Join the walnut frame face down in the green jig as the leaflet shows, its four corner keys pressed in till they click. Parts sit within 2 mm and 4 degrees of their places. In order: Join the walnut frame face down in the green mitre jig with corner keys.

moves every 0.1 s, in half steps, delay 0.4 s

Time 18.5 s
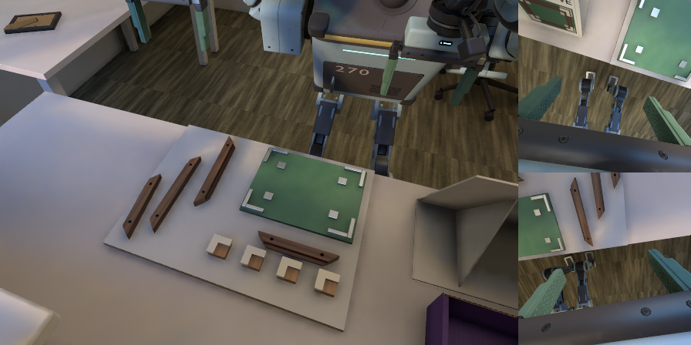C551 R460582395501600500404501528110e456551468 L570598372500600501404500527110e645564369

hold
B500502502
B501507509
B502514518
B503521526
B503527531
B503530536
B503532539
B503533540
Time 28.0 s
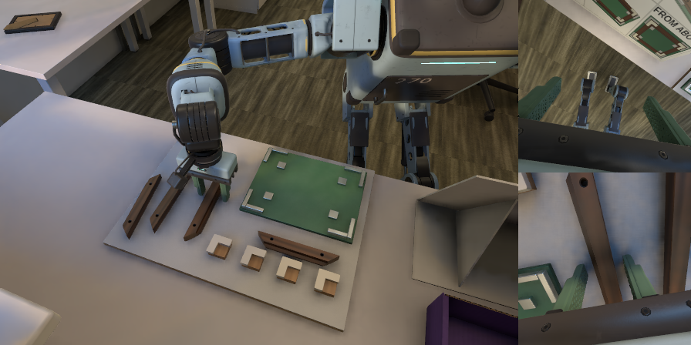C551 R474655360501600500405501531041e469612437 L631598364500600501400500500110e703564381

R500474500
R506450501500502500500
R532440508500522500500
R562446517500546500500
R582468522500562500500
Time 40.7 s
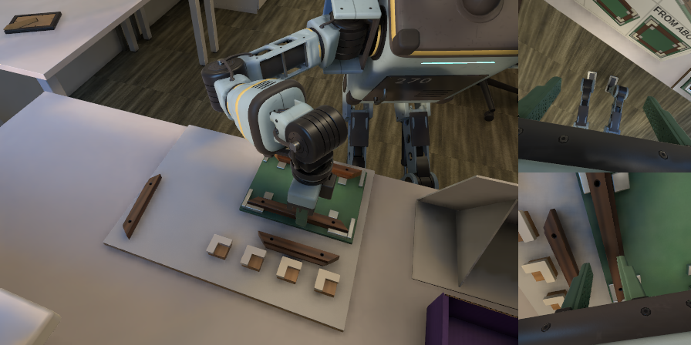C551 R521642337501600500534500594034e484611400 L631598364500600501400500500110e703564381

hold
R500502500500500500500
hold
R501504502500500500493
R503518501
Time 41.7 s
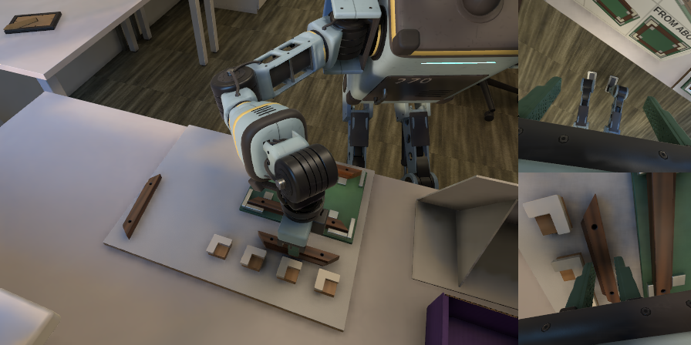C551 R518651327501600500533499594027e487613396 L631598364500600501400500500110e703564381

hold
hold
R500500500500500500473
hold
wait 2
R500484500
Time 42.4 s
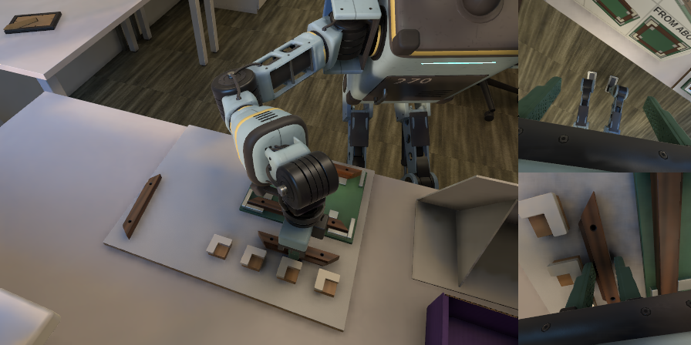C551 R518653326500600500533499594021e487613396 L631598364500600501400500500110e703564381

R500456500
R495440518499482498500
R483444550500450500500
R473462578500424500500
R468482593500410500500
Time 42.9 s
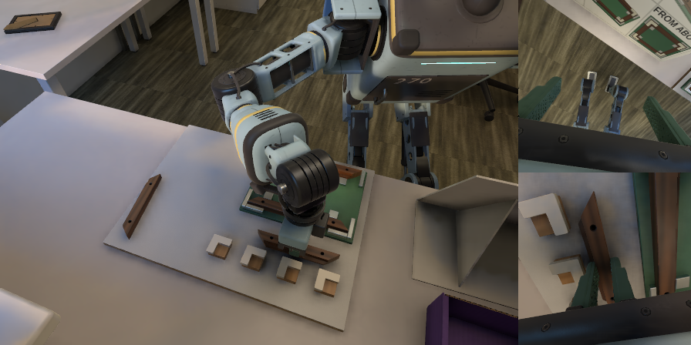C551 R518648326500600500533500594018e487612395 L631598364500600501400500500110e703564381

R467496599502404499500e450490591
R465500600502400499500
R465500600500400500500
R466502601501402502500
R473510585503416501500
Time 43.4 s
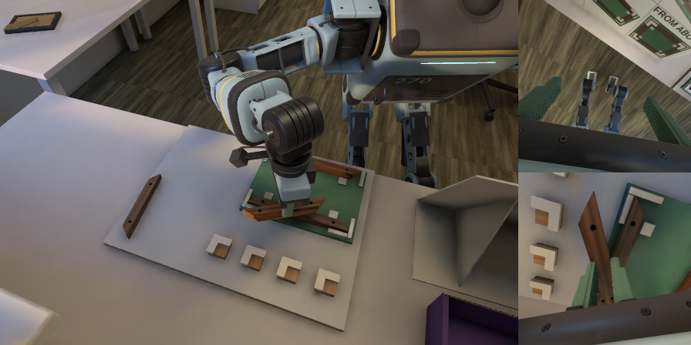C551 R511640347500600500465500594018e476609413 L631598364500600501400500500110e703564381

R481526558502442499500
R490528533502466499500
R494514513
hold
R500500500500500500500
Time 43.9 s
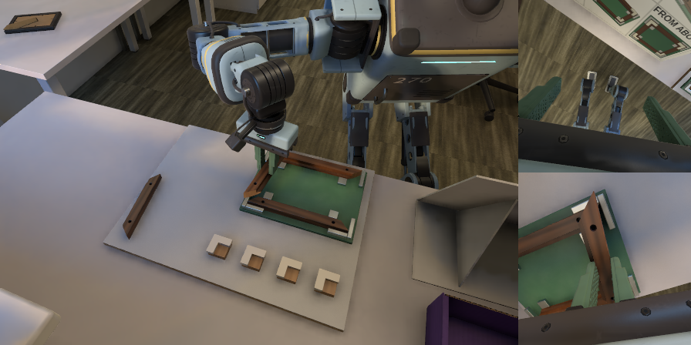C551 R503642370501600500408501540018e469605438 L631598364500600501400500500110e703564381

hold
R498506501
R496518501
R497520499498500501500
R502512496
R504506495496500501500
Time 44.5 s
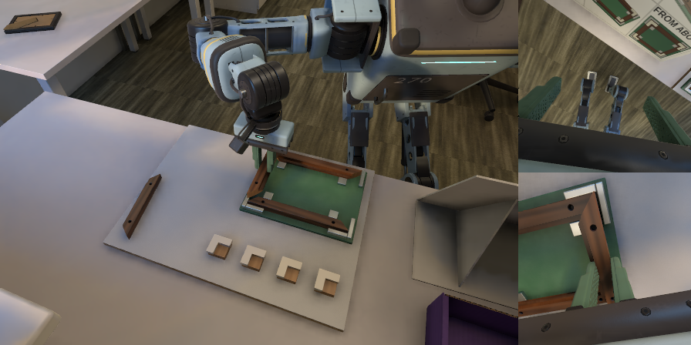C551 R502644372501600500406501533018e468605440 L631598364500600501400500500110e703564381

R503506498494500502500
R502506499
R504504502
R502502503502500499500
R501504502503500498500
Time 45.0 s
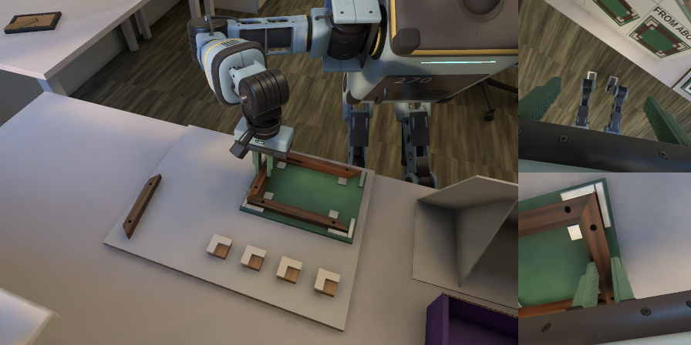C551 R502648372500600498406501534018e468605442 L631598364500600501400500500110e703564381

R498504501506500498500
R496502501
R496502501
R497504499
R499508498
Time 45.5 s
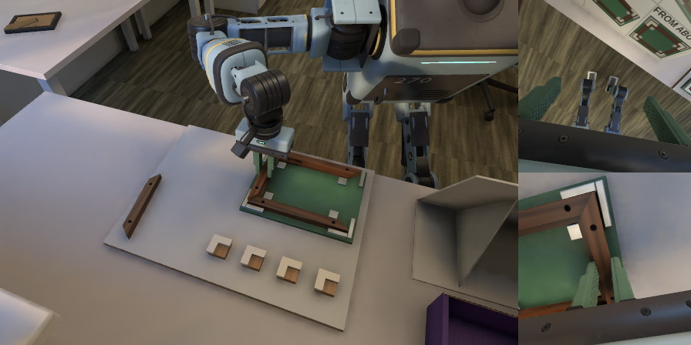C551 R502649372500600499406501534018e468605441 L631598364500600501400500500110e703564381

R500510500
R502508499
hold
hold
hold
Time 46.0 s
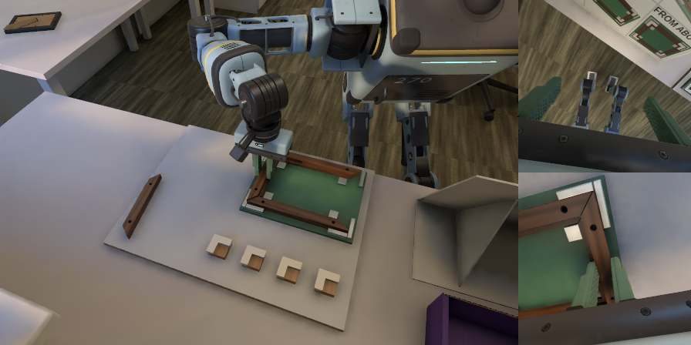C551 R502651372500600500406500534018e468605441 L631598364500600501400500500110e703564381

R500504500499500498530
hold
R500502500500500500500
hold
hold
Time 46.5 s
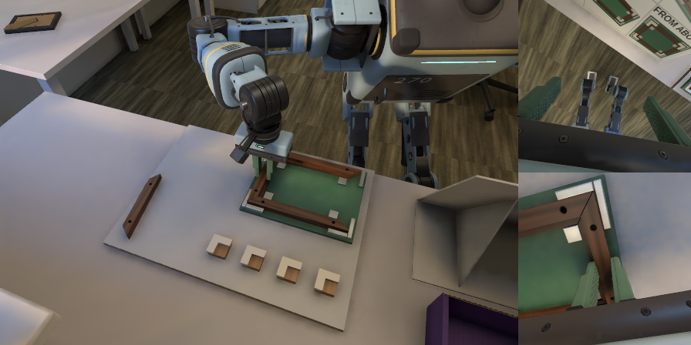C551 R502651372501600500406501534026e468606441 L631598364500600501400500500110e703564381

hold
R500484500
R497458499
R468450492500498500500
R426464482500496500500
R395482476500494500500
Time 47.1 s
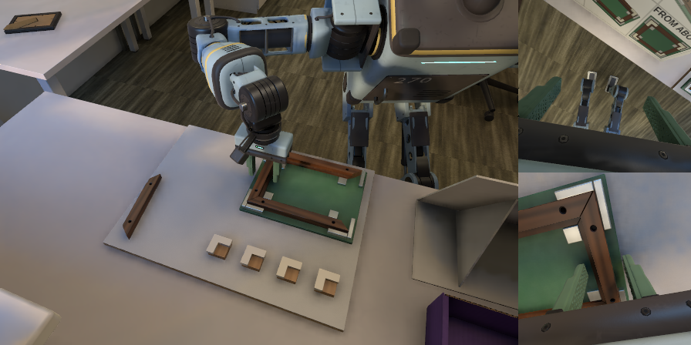C551 R502651372501600500406501534048e468605441 L631598364500600501400500500110e703564381

R381492473500494500500
R379498472501494502500
R379502470501494502500
R377502471499494503500
R377502471499494503500
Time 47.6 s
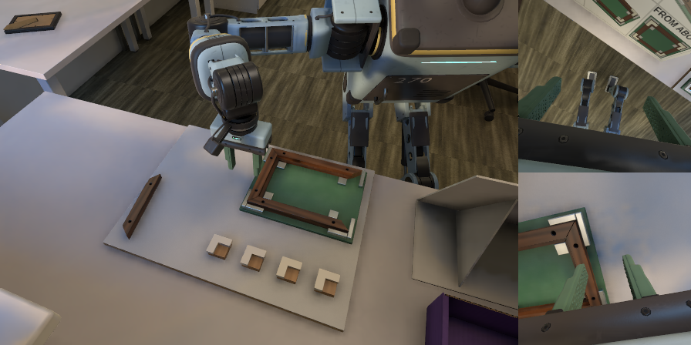C551 R485642367501600500405501530048e468605441 L631598364500600501400500500110e703564381

R386502472499494503500e508504444
R400506475499494503500e513498443
R411508478499494503500e516496434
R434524484
R459538489
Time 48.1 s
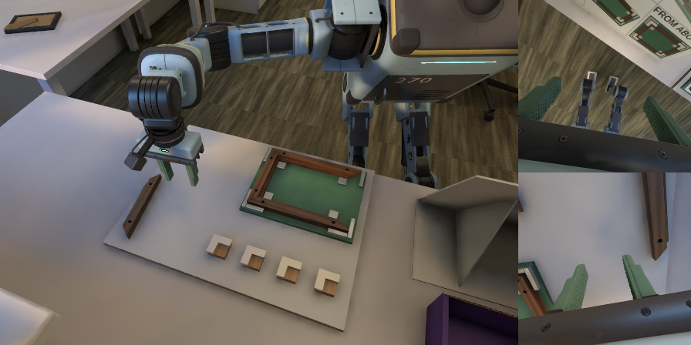C551 R452642359502600500403501525048e470607430 L631598364500600501400500500110e703564381

R479530494
hold
hold
hold
R501524494500498500500
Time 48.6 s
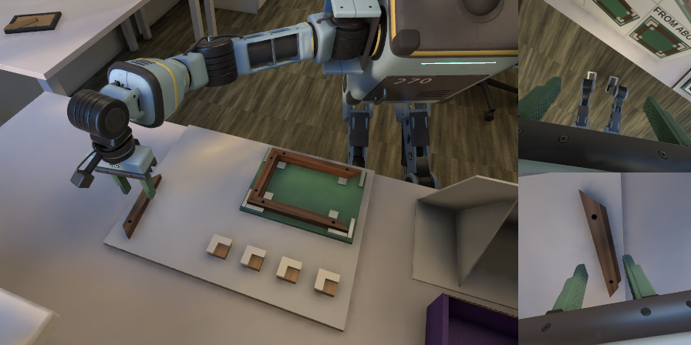C551 R434648355501600500402501522048e473608419 L631598364500600501400500500110e703564381

R501544490
R502532492500500500500
R501510497
hold
hold
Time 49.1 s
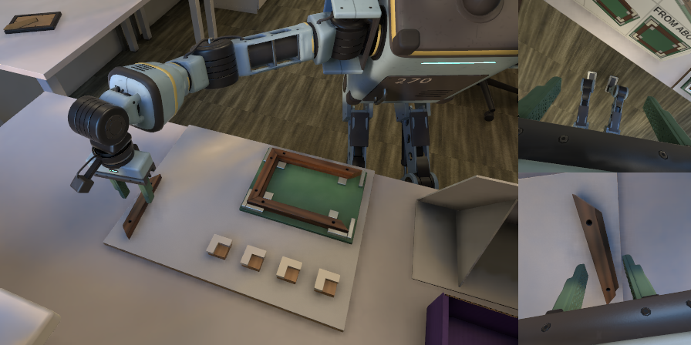C551 R434652354501600500402501521048e474609418 L631598364500600501400500500110e703564381

R500500500500500500460
R500500500500500500460
R500500500500500500460
R500500500500500500468
hold
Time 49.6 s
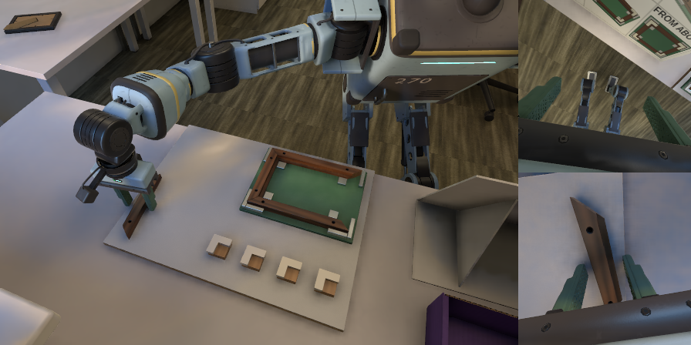C551 R434654353501600500402501521047e474610418 L631598364500600501400500500110e703564381

hold
R500494500
R500474500
R506452498
R533444500
R565450500500502500500
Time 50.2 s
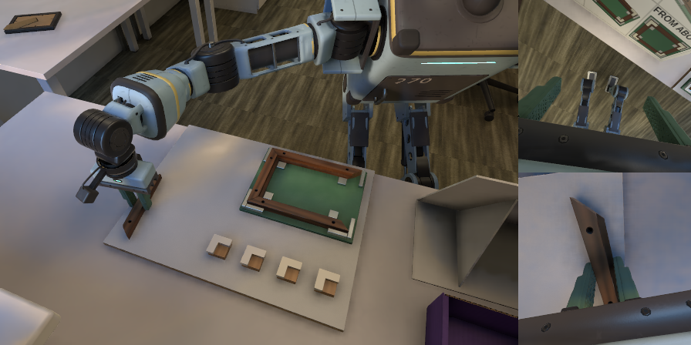C551 R434654353501600500402501521025e474610418 L631598364500600501400500500110e703564381

R591468500500504500500
R609490498
R618500496501504497500
R619500498501504497500e494494516
R617500499501504497500
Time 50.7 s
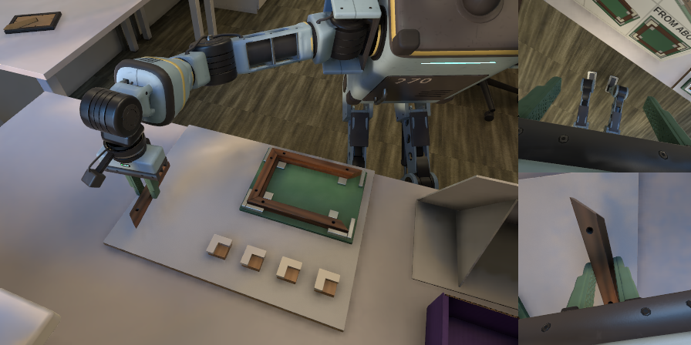C551 R446642353500600499403500523025e472608423 L631598364500600501400500500110e703564381

R619500498501504497500
R620502497501504497500
R620502497501504497500
R621502499500504500500
R619502498500504500500
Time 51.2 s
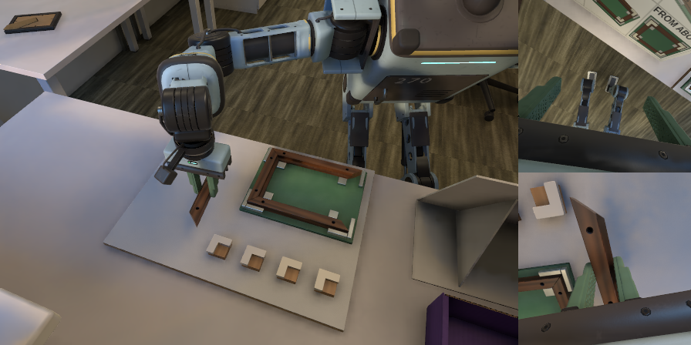C551 R478642353500600500403500526025e471608427 L631598364500600501400500500110e703564381

R620502497501504497500e519504449
R620500497501504497500e523502444
R619498498e528506438
R620500500501504497500e535508434
R617502499e540498433
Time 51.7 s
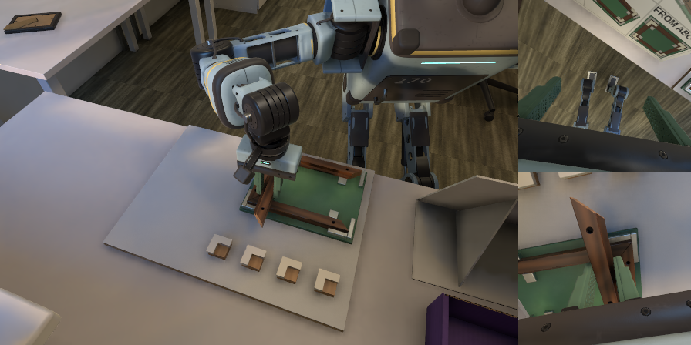C551 R511642353500600500405500530025e474610417 L631598364500600501400500500110e703564381

R609506498500504500500e540490437
R578518499e532498455
R548526500e518508476
R520520501
hold
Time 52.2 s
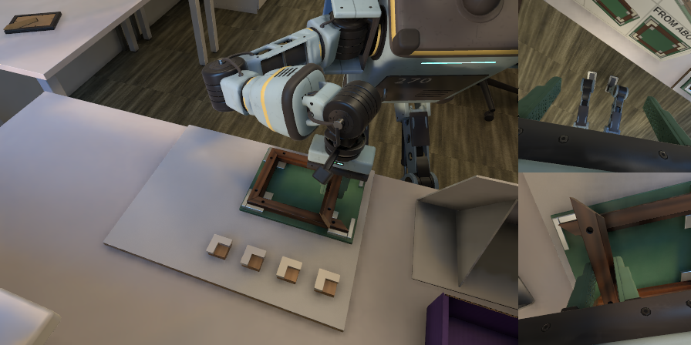C551 R542642353500600500406500533025e484609399 L631598364500600501400500500110e703564381

hold
hold
hold
hold
R499500498
hold
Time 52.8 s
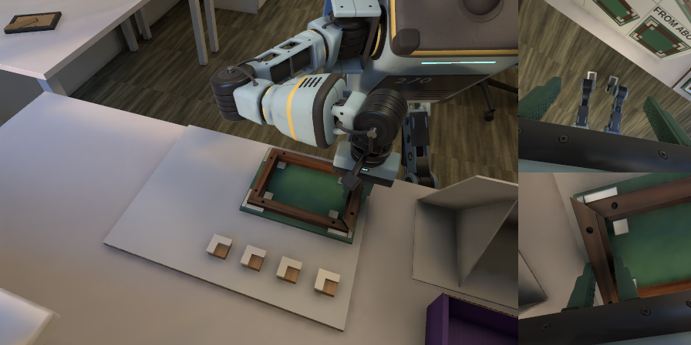C551 R549646353500600500406500534025e487610396 L631598364500600501400500500110e703564381

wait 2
R499512510
R498522518
R493518514498498501500
R492508506
R494504499497500502500
R497504499495500503500
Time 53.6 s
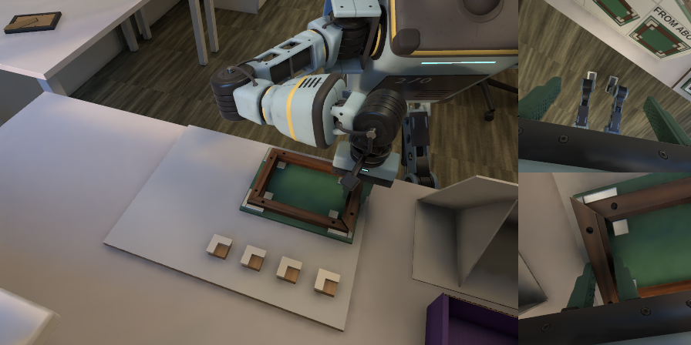C551 R548648354500600500406500534025e486611397 L631598364500600501400500500110e703564381

R498504501
R499504503
R499504503503500498500
R499504503506500498500
R503504501504500499500
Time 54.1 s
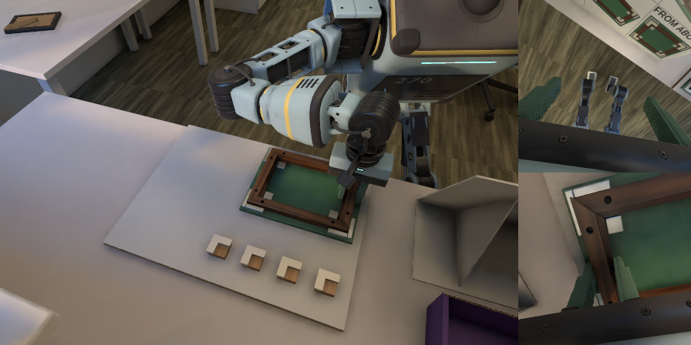C551 R547650355499600497406500533025e485612399 L631598364500600501400500500110e703564381

R505504497
R503504498
R502506499
R500508500
R498508501
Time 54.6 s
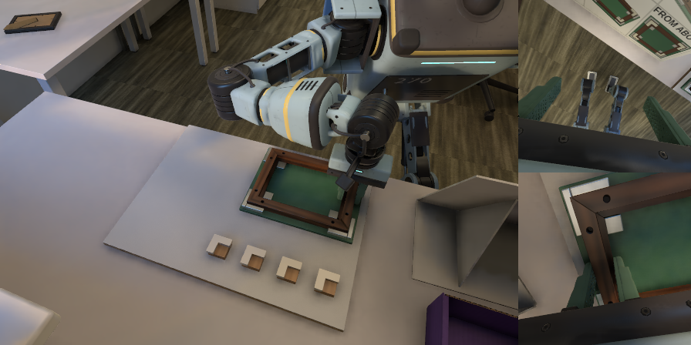C551 R548651356500600500406500533025e485613398 L631598364500600501400500500110e703564381

R498506501
hold
hold
R498506501500500500529
hold
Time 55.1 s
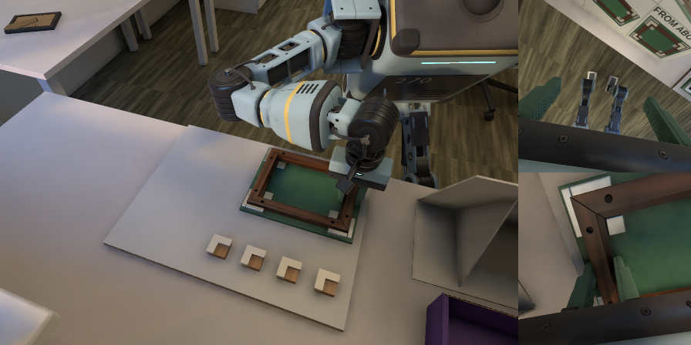C551 R548652355500600500406500533025e485613398 L631598364500600501400500500110e703564381

hold
hold
hold
hold
R500486500
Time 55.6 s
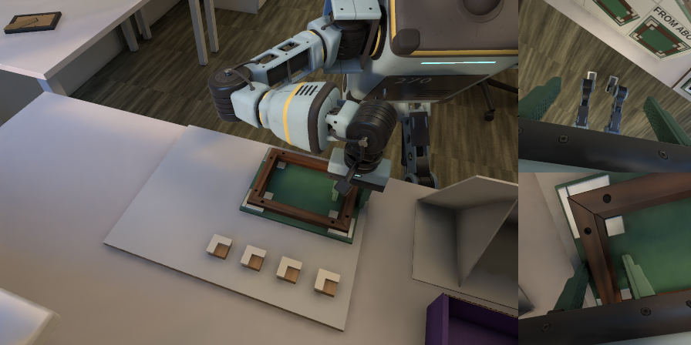C551 R547653355500600500406500534054e485613399 L631598364500600501400500500110e703564381

R500462500
R487448484
R464452459
R441466436
R428486423
R421496418e506490491
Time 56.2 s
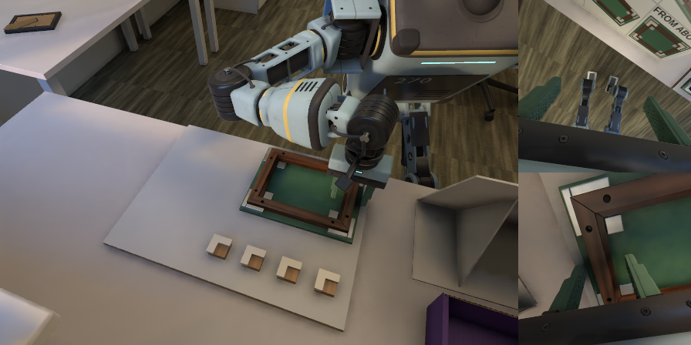C551 R547648355500600500406500533054e485611398 L631598364500600501400500500110e703564381

R419500414e510488486
R420502416
R421506418498498501500
R434516433
R461530459
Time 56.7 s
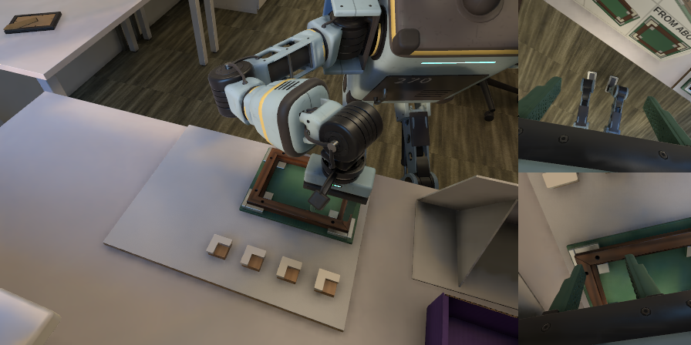C551 R530642336500600501406500533054e487608396 L631598364500600501400500500110e703564381

R481530479
R493516493
hold
hold
hold
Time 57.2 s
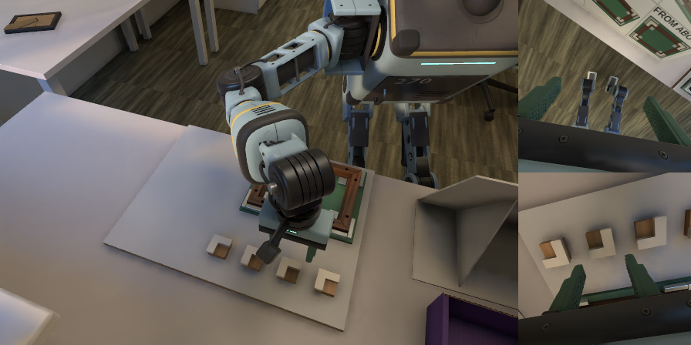C551 R514646319501600500405501533054e491609391 L631598364500600501400500500110e703564381

hold
hold
R502500499
hold
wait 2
R505520497500502500500
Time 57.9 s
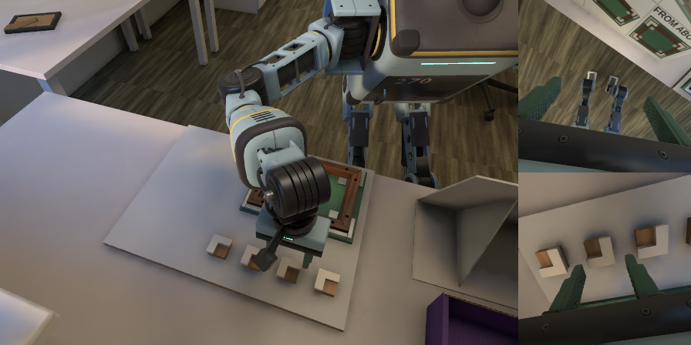C551 R513647318500600500405500533054e491609391 L631598364500600501400500500110e703564381

R507536493
R506528494
hold
hold
hold
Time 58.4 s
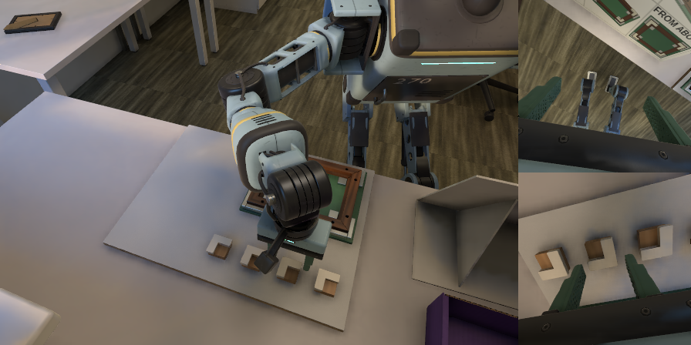C551 R514651318500600500406500534054e492611390 L631598364500600501400500500110e703564381

R500500500500500500460
R500500500500500500460
R500500500500500500460
R500500500500500500490
R500498500500500500490
R500488500500500500490
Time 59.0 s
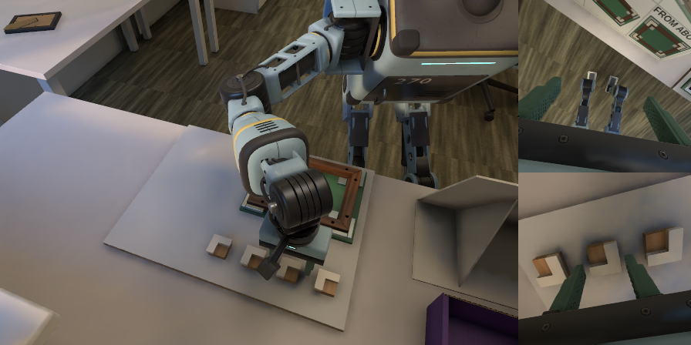C551 R515652317500600500406500534040e492611390 L631598364500600501400500500110e703564381

R500474500500498500500
R505456504500484500500
R511448509500464500500
R520462516500438500500e496482505
R526486521501416502500e494490506
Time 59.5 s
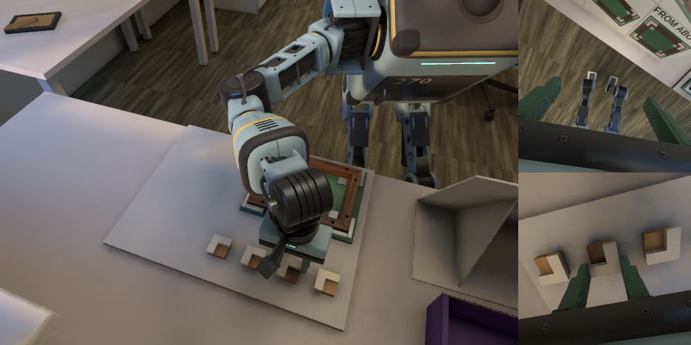C551 R515649317500600500406500533039e492610390 L631598364500600501400500500110e703564381

R525498524501408502500e493498507
R525500524500408500500e491500508
R525498524500408500500e493502507
R527496523500406500500e494500506
R527498523503406501500e496498505
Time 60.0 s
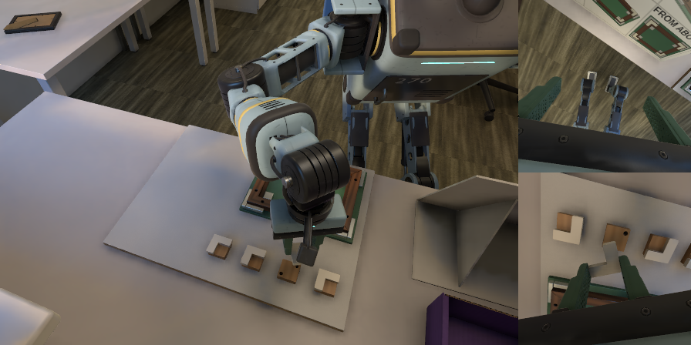C551 R520642322500600500404500471039e491607391 L631598364500600501400500500110e703564381

R527498523501406502500e494496506
R527498523500408500500
R527498523502408499500
R527498523502406499500
R528500524500406500500
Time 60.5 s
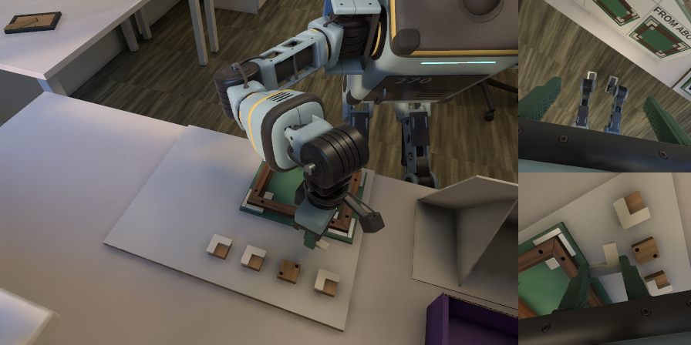C551 R527641329499600500462499407039e489607393 L631598364500600501400500500110e703564381

R527498523500406500500
R527498523500408500500e500496500
R527498523500410500500e500494500
R526500521500412500500e500498500
R521510517500430500500
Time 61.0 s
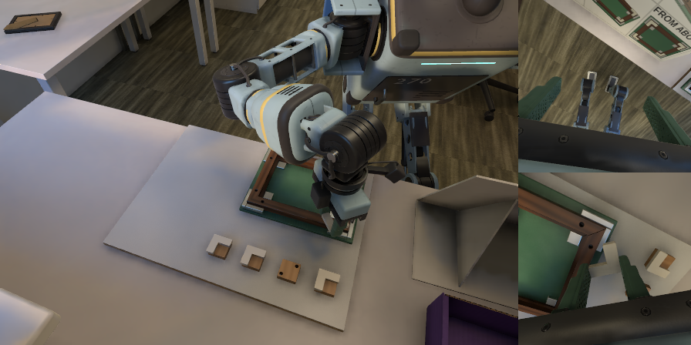C551 R535640335500600500548500412039e489608394 L631598364500600501400500500110e703564381

R512520511500454500500
R506514506500478500500
hold
R500500500
R500500500500500500500
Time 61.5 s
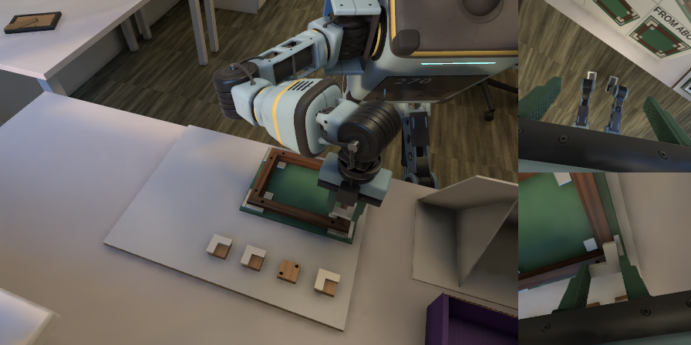C551 R541643340500600500593500464039e488608394 L631598364500600501400500500110e703564381

R499502498
R493508493
R487514487
R491512489
R498508497
R501508502
R501510504
